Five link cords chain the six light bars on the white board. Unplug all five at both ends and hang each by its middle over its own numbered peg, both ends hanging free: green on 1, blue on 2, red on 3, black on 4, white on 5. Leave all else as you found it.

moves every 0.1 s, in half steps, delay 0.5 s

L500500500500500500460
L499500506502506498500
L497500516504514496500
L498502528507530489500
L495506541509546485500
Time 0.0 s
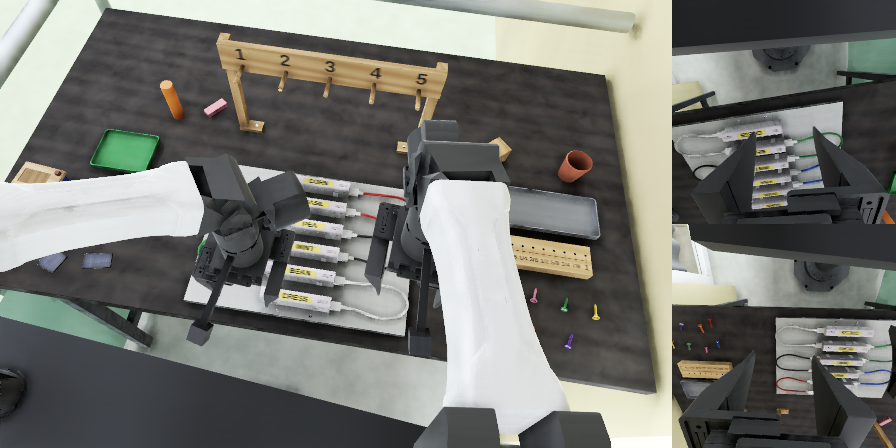C563 R528649297499600500403499523075 L468670303500600501403500523075

L494508553512562481500
L495508561514572477500
L496508565516576475500
L494510567516580475500
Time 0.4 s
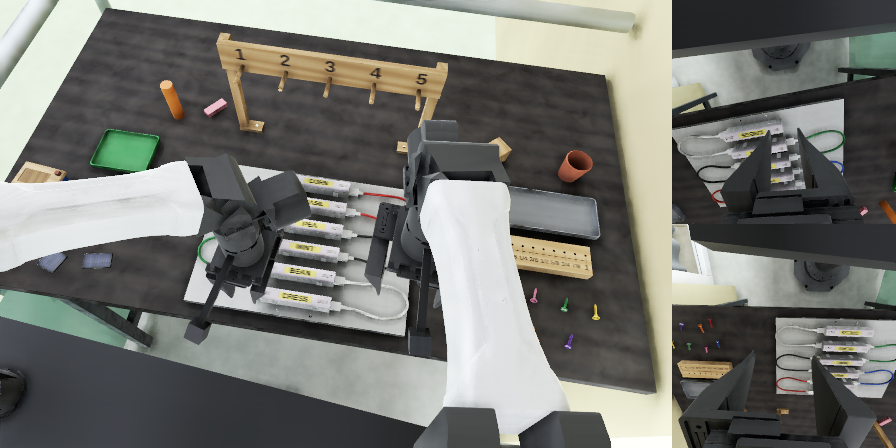C563 R528649297499600500403499523075 L468671304502600502404501528035

L494512567516580475500
L496512567516580477500
L496520565514580477500
L493532561512580479500
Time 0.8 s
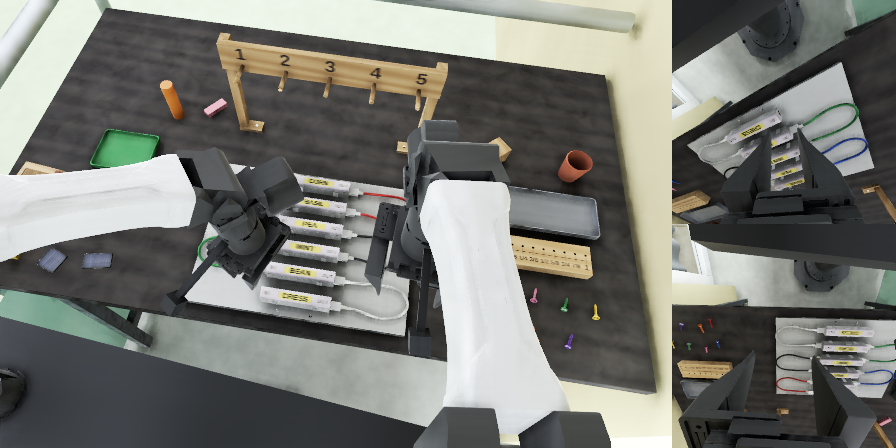C563 R528649297499600500403499523075 L468673313513599506421507561035

L495540557512576481500
L498546552511568483500
L504552544509556485500
L509558531505542490500
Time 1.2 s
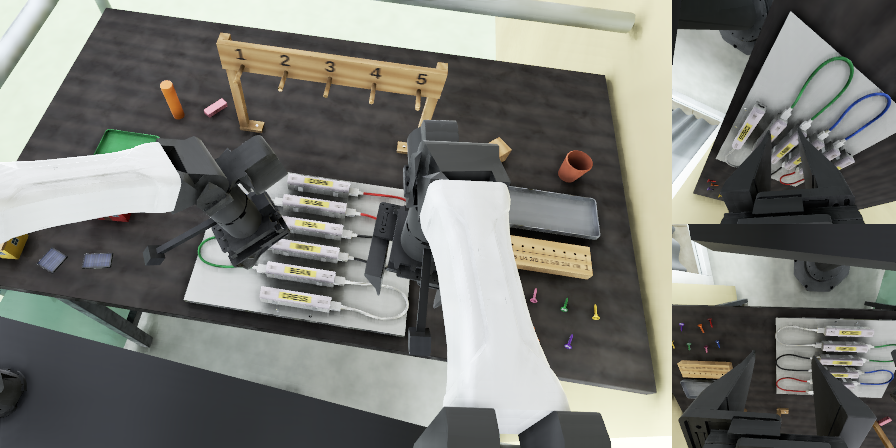C563 R528649297499600500403499523075 L467676324529596504459508591035

L512554517503528494500
L512544503
L508530499
L504520498498502498500
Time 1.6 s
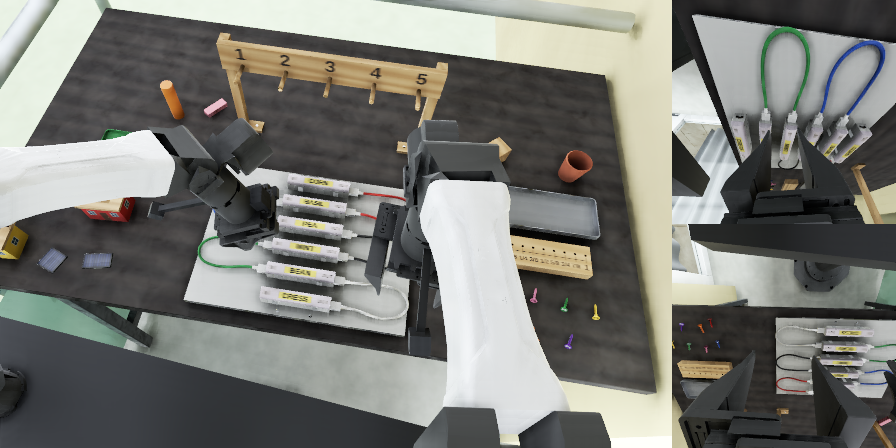C563 R528649297499600500403499523075 L467681334541591497502502600035

hold
hold
L499518492
L503530488496502502500
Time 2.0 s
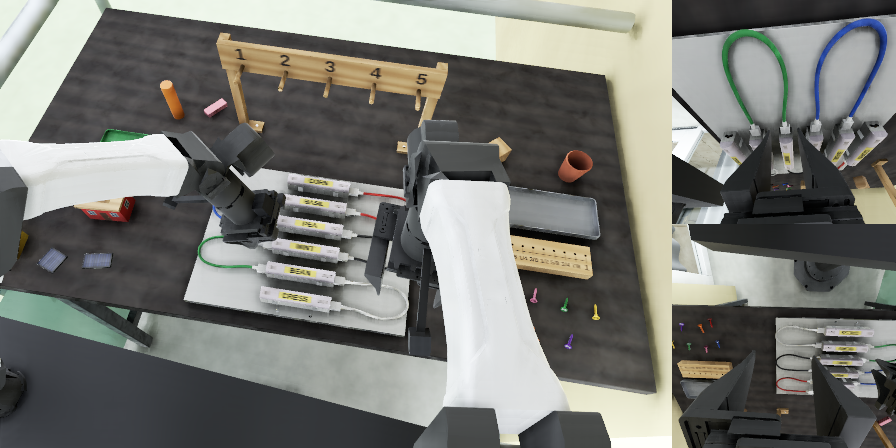C563 R528649297499600500403499523075 L469688337543590493517499599035

L507542485498502504500
L509546485
L509540487500500504500
L505530492
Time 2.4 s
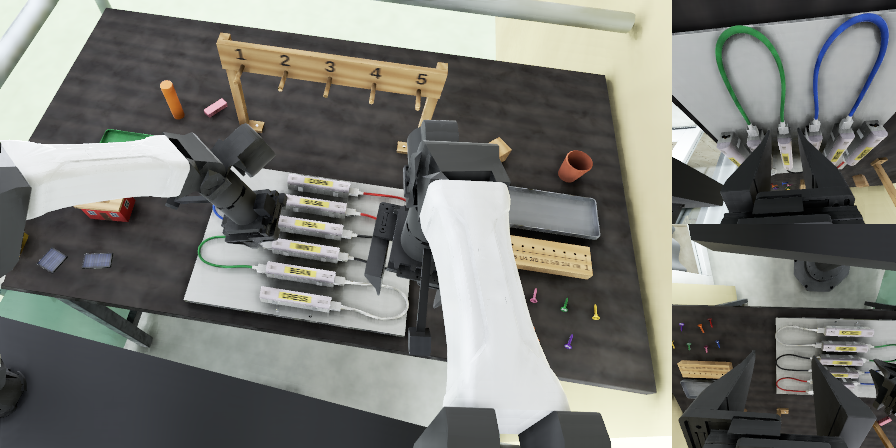C563 R528649297499600500403499523075 L469688337544590494517499599035

hold
hold
L497514494498500502465
hold
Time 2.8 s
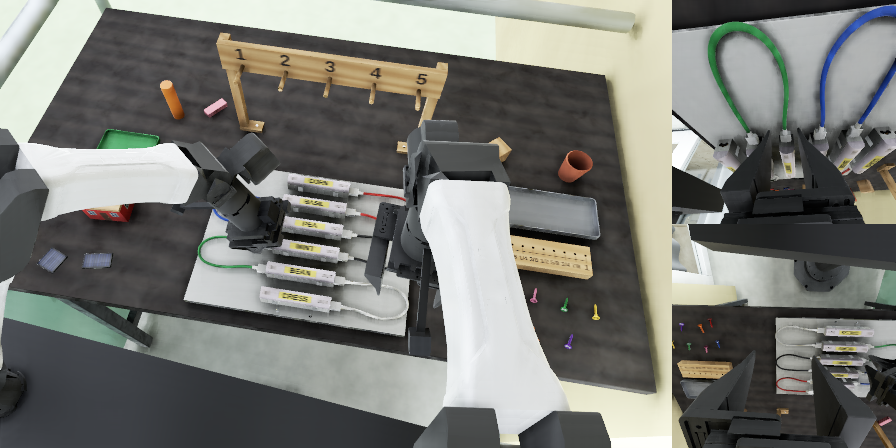C563 R528649297499600500403499523075 L471693336543590493518499598035

hold
hold
hold
hold
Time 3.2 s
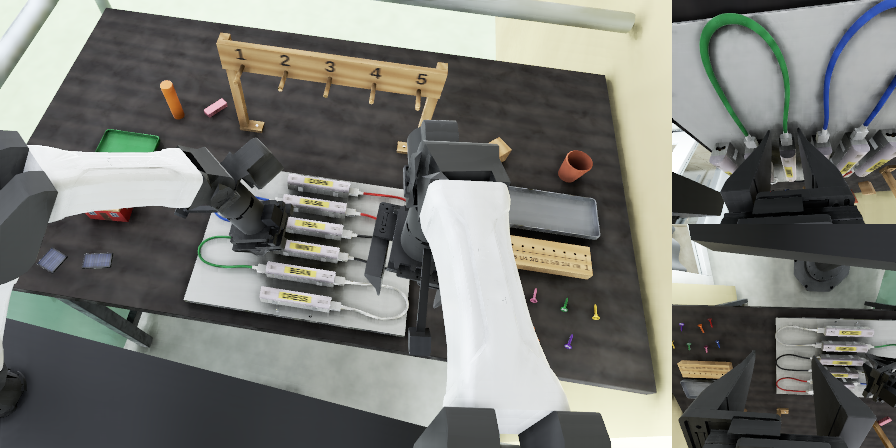C563 R528649297499600500403499523075 L472694336543590494518498598031

L464502503499496512500
L433492514500494522500
L407490514501492530500
L387490518499486538500
L375488519500476542500
L367488519500470544500
L369490519500470544500
L375490519
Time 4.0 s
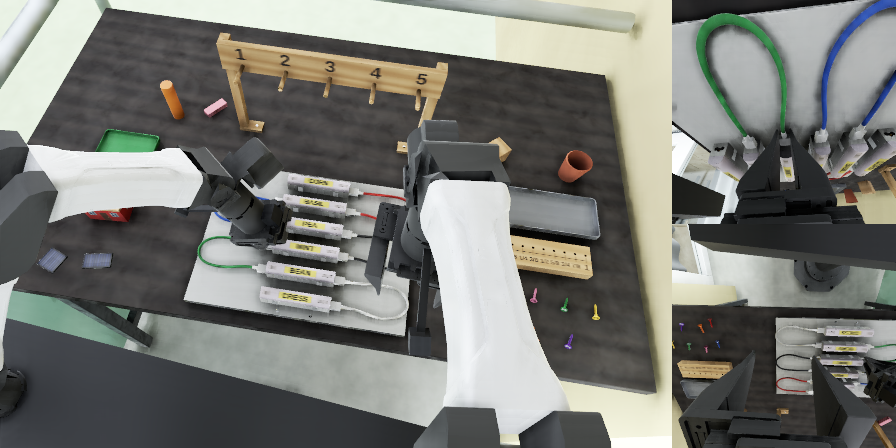C563 R528649297499600500403499523075 L471694337543590495518497598014

hold
hold
hold
hold
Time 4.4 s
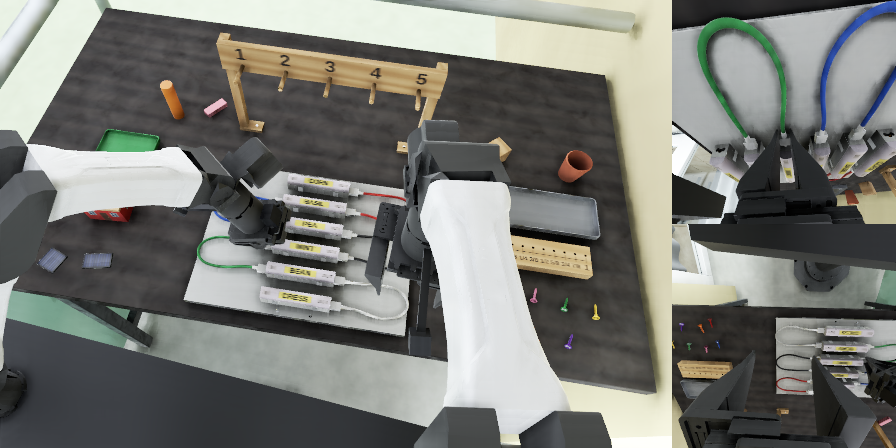C563 R528649297499600500403499523075 L469694337541591495516498599014

L504474498504500502521
L520462496504500500500
L535448491504502496500
L551440488505504490500
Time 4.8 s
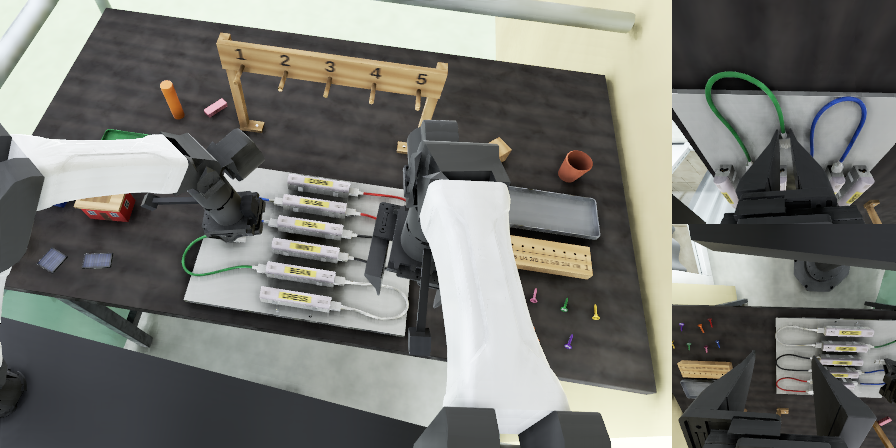C563 R528649297499600500403499523075 L455694340525597498506501600014

L555450467504508480500
L551468443500512474500
L548488426497516468500
L541506422497516470500
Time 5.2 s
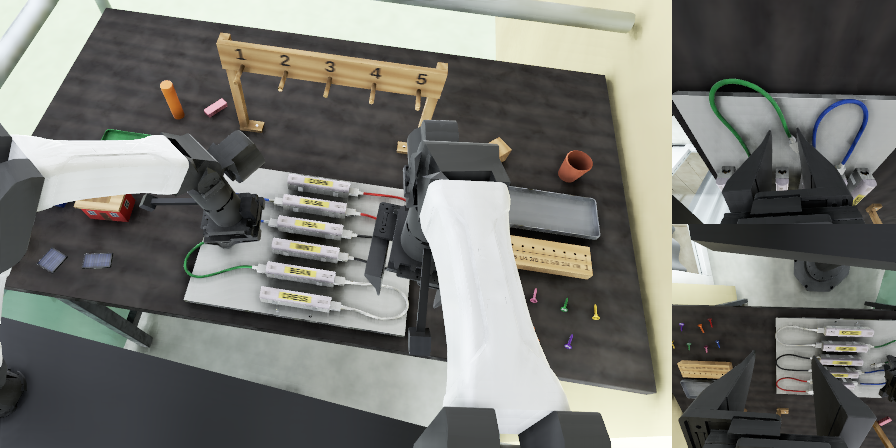C563 R528649297499600500403499523075 L454694339523597497506502600035

L533530437496512480500
L524548458495506490500
L518544478
L513536489
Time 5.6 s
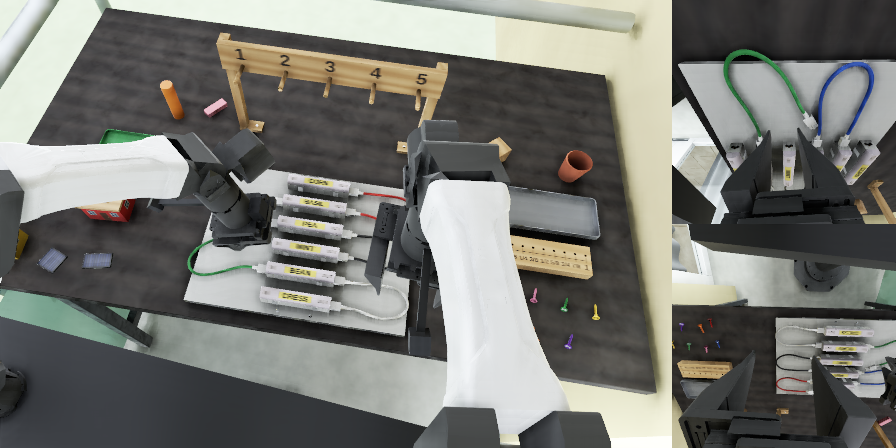C563 R528649297499600500403499523075 L463687334532595497510499599035

L505528490
hold
hold
L497514488496502502465
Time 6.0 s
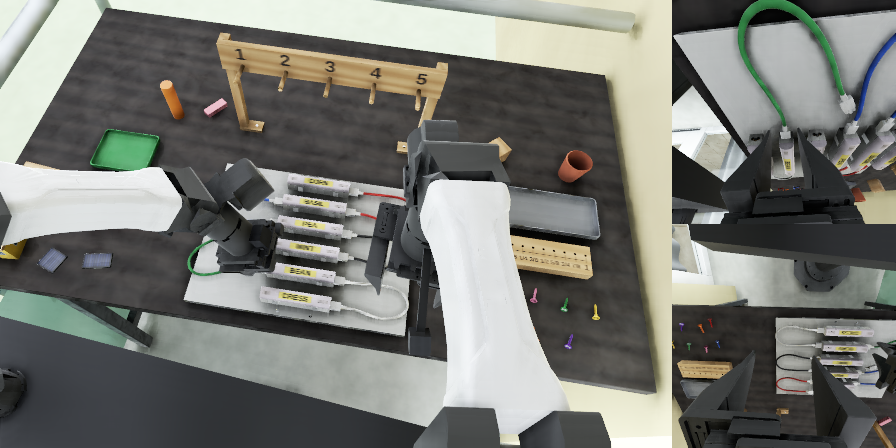C563 R528649297499600500403499523075 L468691324543590493517499598035

hold
hold
hold
hold
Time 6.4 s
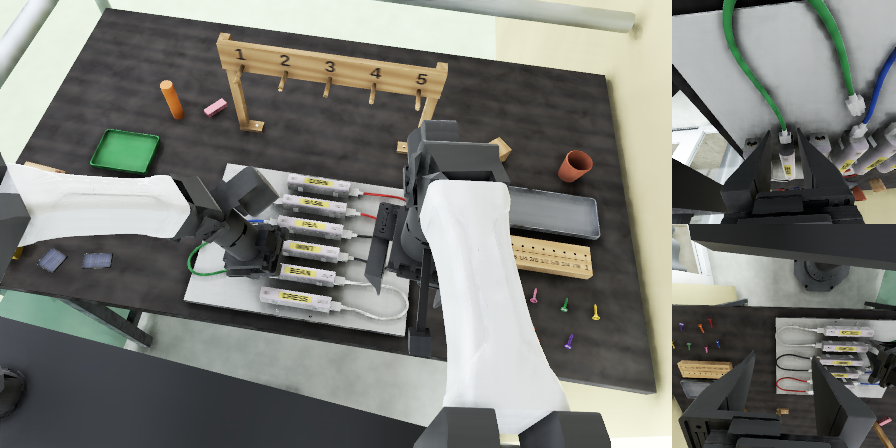C563 R528649297499600500403499523075 L470694324544590494517498598035

hold
L468504505499498512500
L440494521504494522500
L416492527505492530500
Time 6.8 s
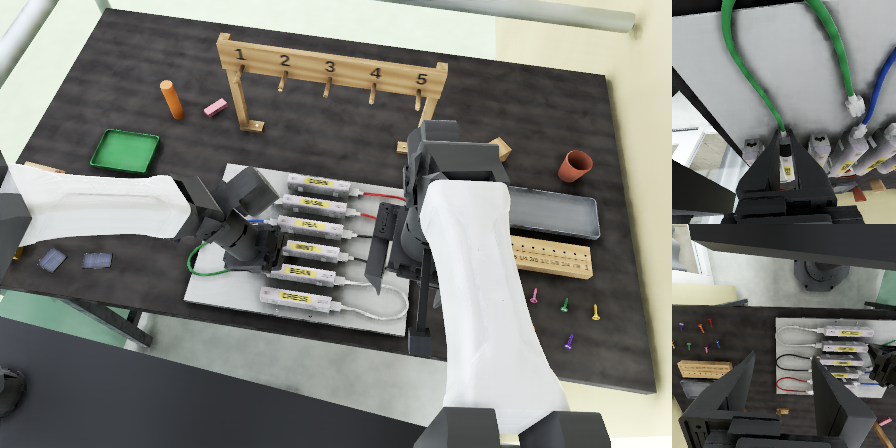C563 R528649297499600500403499523075 L470694324544590494517498598014

L396492533505486536500
L386492534505478540500
L380492532506470542500
L382492532506470542500
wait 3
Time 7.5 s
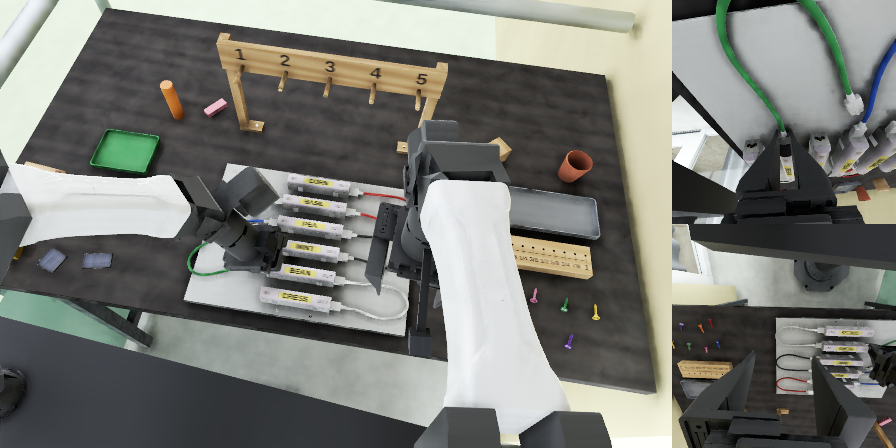C563 R528649297499600500403499523075 L469694325542590494519497598014

hold
hold
L492478501502498502521
L494468503504498500500
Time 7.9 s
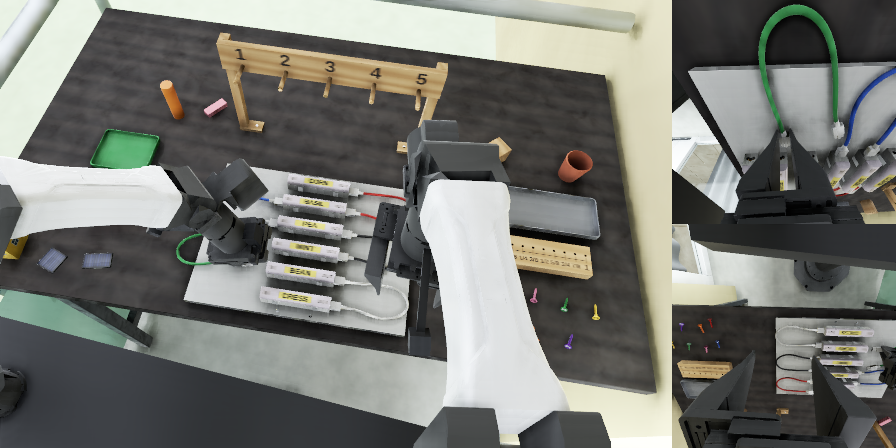C563 R528649297499600500403499523075 L458694329531595499508498600014

L493456507502496496500
L485450511497488494500
L464462519493474493500
L440478531489460493500
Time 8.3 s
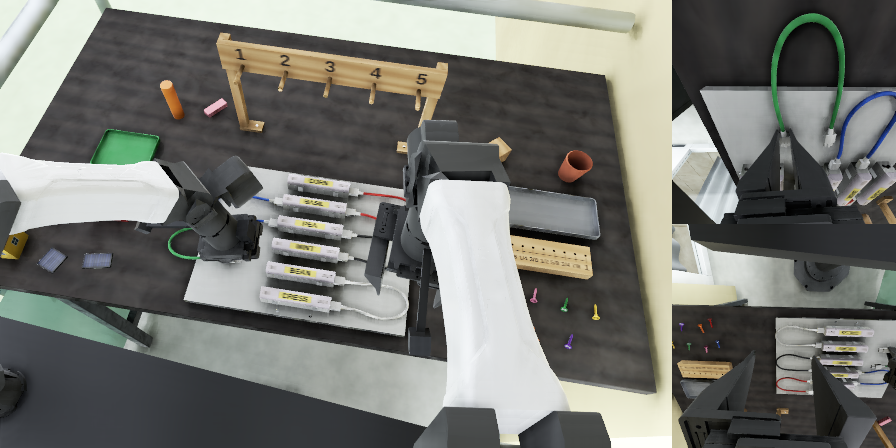C563 R528649297499600500403499523075 L455694330526597500507498600014

L421492543487446491500
L412500548483440489500
L418506545483442491500
L429510538483450491500
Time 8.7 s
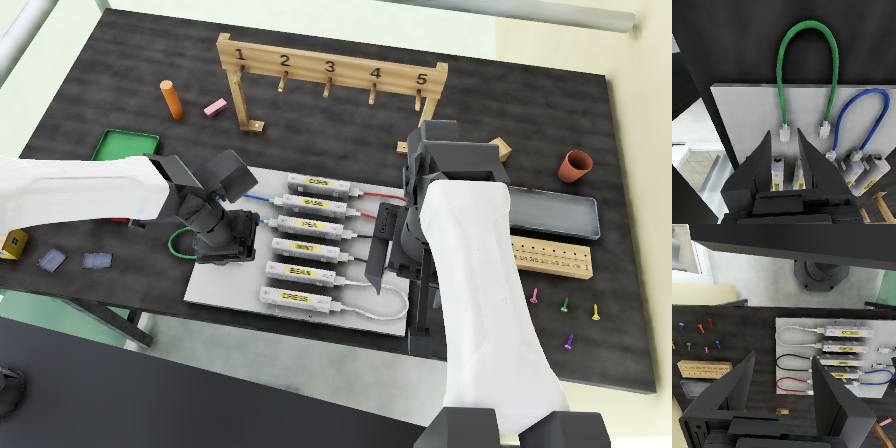C563 R528649297499600500403499523075 L453689330527596500505499600035

L446514525488462495500
L461518513488474497500
L476518504
L488516497
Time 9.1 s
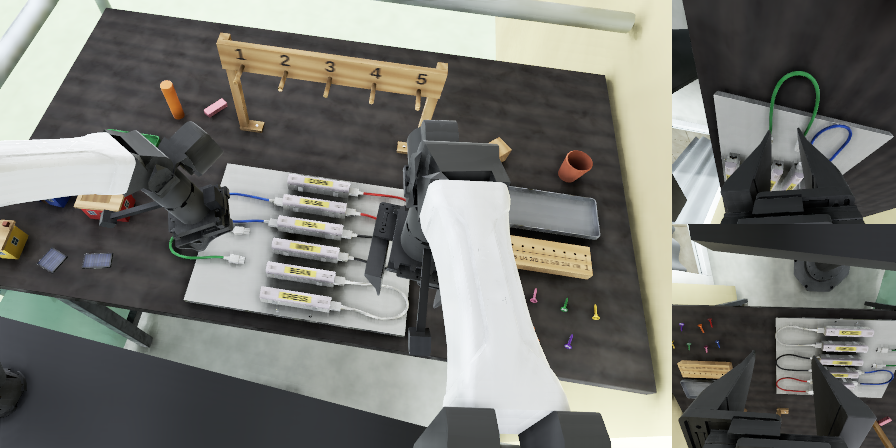C563 R528649297499600500403499523075 L441688337531595502477506597035

L496512494494496501500
hold
hold
L492516499498492502500
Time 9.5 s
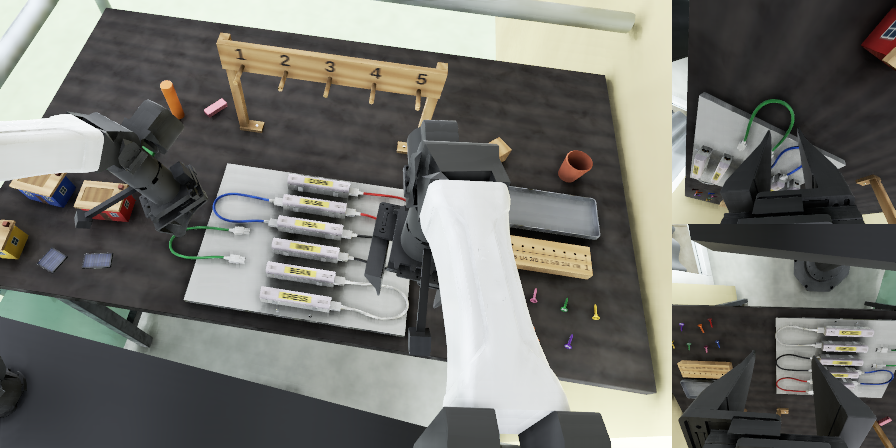C563 R528649297499600500403499523075 L431688343533594503455513588035

L488526499500484504491
L484544499501480506500
L484556497498478504500
L488552497498484504500
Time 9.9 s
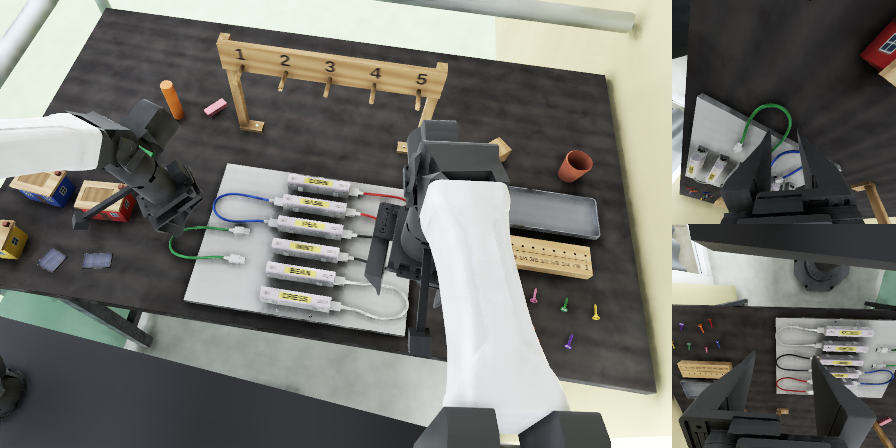C563 R528649297499600500403499523075 L430690343533594502453515587035

L492540497
L494526499
hold
L494518497498498502474
